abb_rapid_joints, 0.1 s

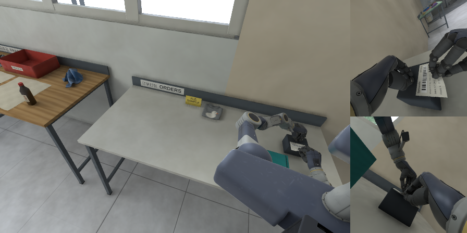R joints -2 29 -20 56 142 -27 -132, 666 49 84, 70 56 -44, 34 27 90, 0, tips 14 40 124, 19 50 125, 4 50 125, -12 44 120, -27 49 109. L joints 18 83 -108 35 -27 32 119, 740 84 91, 21 -28 -94, -69 64 -34, 1, tips 16 -40 123, 21 -56 126, 4 -56 125, -13 -56 122, -27 -59 109. Torso joints 544. Base. Camera -363 179 923, 57 48 -66, 67 -74 4
T_ROB_R: MoveAbsJ [-2.3,28.6,-20.1,55.7,141.8,-26.9,-131.5], vmax, fine, tool0;
T_ROB_R: g_MoveTo 0.0;
T_ROB_R: Set_thumb [14.0,39.7,124.3];
T_ROB_R: Set_index [18.7,50.2,125.4];
T_ROB_R: Set_middle [3.7,49.7,124.8];
T_ROB_R: Set_ring [-12.0,43.8,119.8];
T_ROB_R: Set_little [-27.2,48.9,109.4];
T_ROB_L: MoveAbsJ [18.4,83.0,-108.0,35.1,-27.0,31.8,119.0], vmax, fine, tool0;
T_ROB_L: g_MoveTo 1.2;
T_ROB_L: Set_thumb [16.5,-39.7,123.4];
T_ROB_L: Set_index [21.2,-55.9,125.7];
T_ROB_L: Set_middle [4.0,-55.9,125.1];
T_ROB_L: Set_ring [-12.7,-56.5,121.6];
T_ROB_L: Set_little [-27.3,-58.6,109.0];
Set_torso [543.9];
Set_base [0.0,0.0,0.0];

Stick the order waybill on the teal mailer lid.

T_ROB_R: MoveAbsJ [-1.7,28.5,-20.8,56.5,141.2,-26.3,-130.5], vmax, fine, tool0;
T_ROB_R: Set_thumb [18.0,67.2,111.3];
T_ROB_R: Set_index [19.2,34.2,118.9];
T_ROB_R: Set_middle [4.7,44.2,121.8];
T_ROB_R: Set_ring [-11.9,44.3,120.5];
T_ROB_R: Set_little [-27.2,48.8,109.4];
T_ROB_L: MoveAbsJ [17.9,82.2,-107.8,34.3,-27.0,31.8,118.2], vmax, fine, tool0;
T_ROB_L: g_MoveTo 6.1;
T_ROB_L: Set_thumb [13.0,-34.7,124.4];
T_ROB_L: Set_index [21.2,-55.5,125.5];
T_ROB_L: Set_middle [4.1,-56.4,124.2];
T_ROB_L: Set_ring [-12.7,-56.7,121.6];
T_ROB_L: Set_little [-27.4,-58.7,109.0];
